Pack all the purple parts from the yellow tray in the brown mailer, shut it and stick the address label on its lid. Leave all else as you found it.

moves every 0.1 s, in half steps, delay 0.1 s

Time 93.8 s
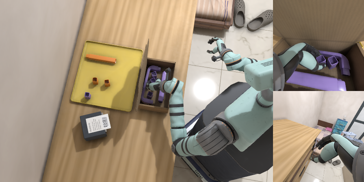C572 R586908439449583524522485596033t513516604i518562605m504562605e669910406 L514935404498579561592478532024t513479604i518443605m504442605e544911312

Lt500503500i500497500m500497500
Lt500504500i500496500m500497500
Li500498500
Li500499500
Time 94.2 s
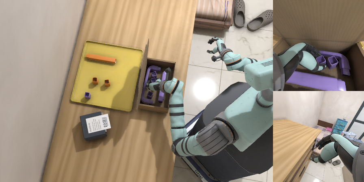C572 R586908439449583524522485596033t513516604i518562605m504562605e669910406 L514935404498579561592478532030t513482604i518439605m504439605e544911312

Lm500499500
L501484499i500499500
L500462500
L503440500503500503500t499501500
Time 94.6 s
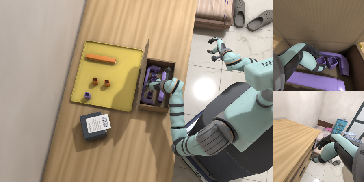C572 R586908439449583524522485596033t513516604i518562605m504562605e669910406 L514933404498579561592478532032t513483604i518438605m504438605e544911312

L507426501505502507500e504500514
L510414501505506512500e499498516
L513404501505508515500e504500522
L516396501506506514500e507500531
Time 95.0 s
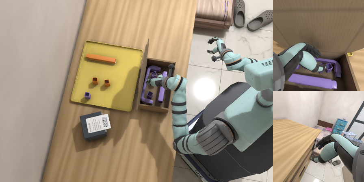C572 R586908439449583524522485596033t513516604i518562605m504562605e669910406 L515916405495577564594483528033t512484604i518438605m504438605e545911316

L517394502508506515500e508496539
L514394502506508517500e507494546
L511392502506508514500e506490556
L504394501505508512500e500484562
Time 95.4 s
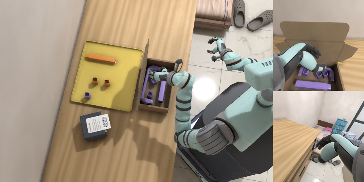C572 R586908439449583524522485596033t513516604i518562605m504562605e669910406 L518893405490572568597492522033t512484604i518438605m504438605e547910324

L497394500505510515500e495478565
L482400500504510514500e483474560
L463412496502512513500e469468553
L439432493501514511500e448470528
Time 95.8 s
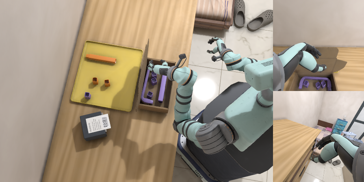C572 R586908440449583524522485596033t513516604i518562605m504562605e669910406 L515870406489570571599502514033t512484604i518438605m504438605e546906339

L416458491499514507500e415470493
L403484488496514504500e397470453
L399506484494516500500e406474428
L399526481494516497500
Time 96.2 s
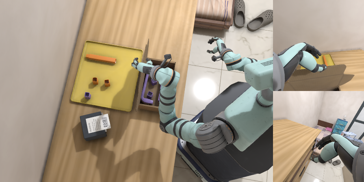C572 R586908440449583524522485596033t513516604i518562605m504562605e669911406 L496864404494571570600506502033t512484604i518438605m504438605e530899338

L404540481494514497500
L410550480493514496500
L414556479493512496500
L418562477496510496500
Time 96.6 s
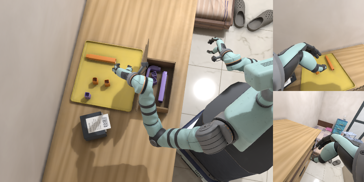C572 R586908439449583524522485596033t513516604i518562605m504562605e669910406 L475873400504575566599503490033t512484604i518438605m504438605e517895322

L422566476496510496500
L422568473494508497500
L424572471494506500500
L428572470496504502500
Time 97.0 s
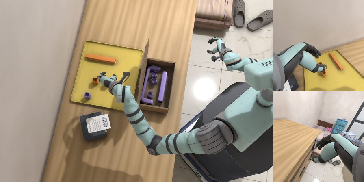C572 R586908439449583524522485596033t513516604i518562605m504562605e669910406 L458888395512578562598499483033t512484604i518438605m504438605e514893313

L431572469496502502500
L431572469496502502500
L430572467496502502500
L433572467496502502500
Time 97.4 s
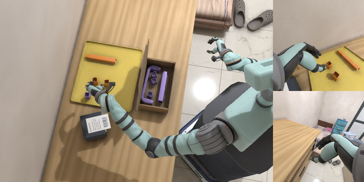C572 R586908439449583524522485596033t513516604i518562605m504562605e669910406 L442904389513579560598499479033t512484604i518438605m504438605e511891309

L435570468
L448558471497500503500
L463542478
L480526487497498503500
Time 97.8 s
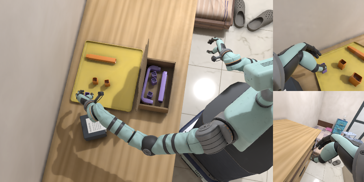C572 R585908439449583524522485596033t513516604i518562605m504562605e669910406 L428918383514580558597500477033t512484604i518438605m504438605e508887312

L493512493
L500502497
hold
hold
hold
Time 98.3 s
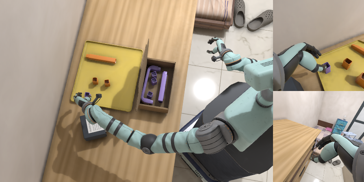C572 R586908439449583524522485596033t513516604i518562605m504562605e669910406 L426921381513581558598500478033t512484604i518438605m504438605e507886313

hold
hold
L504496501
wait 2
L503500500t500501500i500499500m500499500
L505518507500498500500t500505500i500495500m500495500
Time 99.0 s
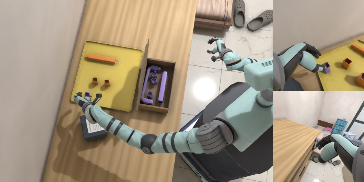C572 R586908439449583524522485596033t513516604i518562605m504562605e669910406 L426921382513581558598500478033t512484604i518438605m504438605e507886313

L506538514500494500500m500495500
L508542515
L506538514
L505536512
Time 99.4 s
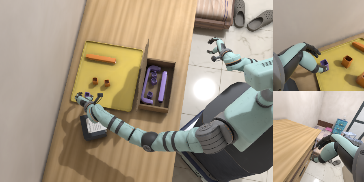C572 R586908439449583524522485596033t513516604i518562605m504562605e669910406 L427928384511581558598500481042t512488604i518433605m504433605e508887316

L505530510
L505516507
hold
hold
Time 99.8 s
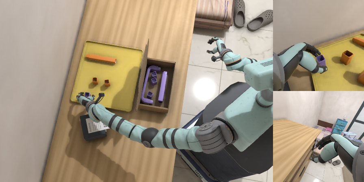C572 R586908439449583524522485596033t513516604i518562605m504562605e669910406 L427935386511581558598500481043t512488604i518433605m504433605e508887321

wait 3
Lt500493500i500505500m500506500
Lt500488500i500511500m500511500
Lt500488500i500512500m500512500
Lt501497500i500501500m500501500
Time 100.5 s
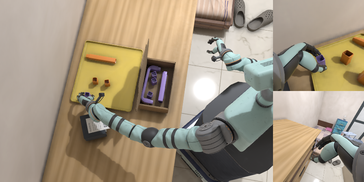C572 R586908439449583524522485596033t513516604i518562605m504562605e669910406 L427935386511581558598500481032t512483604i518438605m504438606e508887321

Lt501488497i499506498m500504498
Lt502477492i499513496m500507497
Lt503471488i499519494m500511496
Lt503473488i500519493
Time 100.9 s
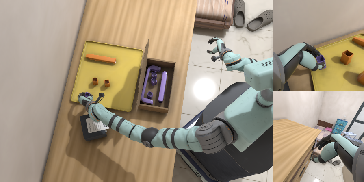C572 R586908439449583524522485596033t513516604i518562605m504562605e669910406 L427935386511581558598500481020t513476604i517443605m503443605e508887321

L503482500t503472488i500520493m500512496
L503460500500498500500t503473488i499519493m501511496
L511438499501498501500t503474489
L526422504504496504500t503476491i498516495m500510497
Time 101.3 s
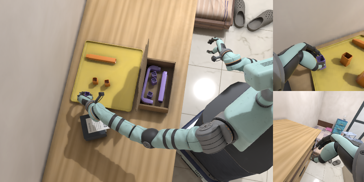C572 R586908439449583524522485596033t513516604i518562605m504562605e669910406 L427931387511581558598500481019t512475604i519444605m503443605e508887319

L540414509507494507500t503478491i500515495m500509497
L553412516507494507500t502479492i500514495m500508497
L563414519507496507500t502481493i500513496
L566416519506496505500t502482494m500507498
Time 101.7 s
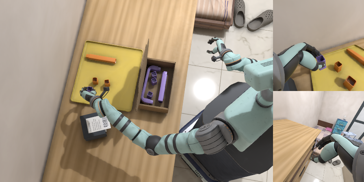C572 R586908439449583524522485596033t513516604i518562605m504562605e669910406 L435914389505579561599505486019t513476604i518444605m503444605e513892312

L569418519506494505500i499512497
L570418521506494505500t502482494i499511497e526522519
L572420522506494505500t501483494
L575422522506494505500
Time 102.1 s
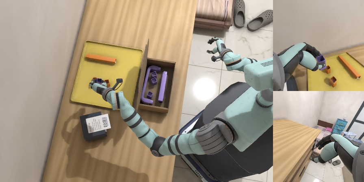C572 R586908439449583524522485596033t513516604i518562605m504562605e669910406 L449896393498576565599511491020t513476604i517444605m503444605e519897312

L576424520504494504500
L576424520504494504500
L579424520504492504500t502481494i500513496
L580426519504490504500
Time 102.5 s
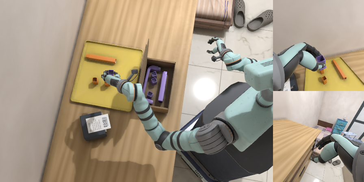C572 R586908439449583524522485596033t513516604i518562605m504562605e669911406 L465879397491573568599515497020t513476604i517444605m503444605e523900320

L583428518503488503500
L586432516503486503500e523490570
L590438514503486503500e513484557
L595446511503484500500e516482560
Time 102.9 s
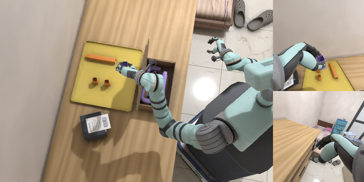C572 R586908439449583524522485596033t513516604i518562605m504562605e669910406 L482864401482571569598518508020t513476604i518444605m503444605e529900335

L597462506501484499500t501482494i499512496e536488562
L597482506500488497500e559498556
L587508506498492496500
L572538501497494494500
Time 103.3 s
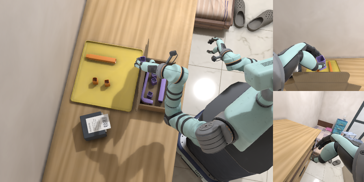C572 R586908439449583524522485596033t513516604i518562605m504562605e669910406 L503856402474569568597517520020t512476604i517444605m503444605e537898347

L555568496494496492500
L533588490494496489500e527538438
L516598488494494489500e510536426
L506602487494492489500e509530425
